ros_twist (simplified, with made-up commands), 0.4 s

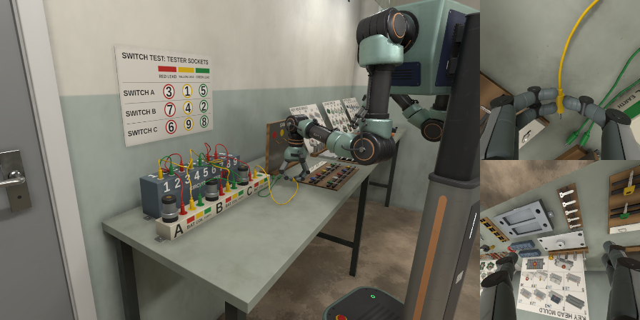R 428 -293 223, 42 -15 -89, -6 98 -19, 126, tips 0 -75 146, 12 74 147, -12 74 147. L 356 247 29, 0 0 -100, 48 88 0, 6, tips 0 12 129, 12 -11 130, -12 -11 130. Base. Camera -403 1020 420, 80 -54 -28, -56 -83 1

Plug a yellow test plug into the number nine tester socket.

right_twist: {linear: {x: 0.000, y: 0.000, z: 0.000}, angular: {x: 0.00, y: 0.00, z: 0.00}}
right_gripper: {position: 0.126}
right_thumb: {thumb_x: 0.000, thumb_y: 0.000, thumb_z: 0.000}
right_index: {index_x: 0.000, index_y: 0.000, index_z: 0.000}
right_middle: {middle_x: 0.000, middle_y: 0.000, middle_z: 0.000}
left_twist: {linear: {x: 0.031, y: 0.005, z: 0.137}, angular: {x: -0.26, y: -0.05, z: 0.30}}
left_gripper: {position: 0.000}
left_thumb: {thumb_x: 0.000, thumb_y: -0.029, thumb_z: -0.019}
left_index: {index_x: 0.000, index_y: 0.024, index_z: -0.013}
left_middle: {middle_x: 0.000, middle_y: 0.023, middle_z: -0.013}
cmd_vel: {linear: {x: 0.000, y: 0.000}, angular: {z: 0.000}}
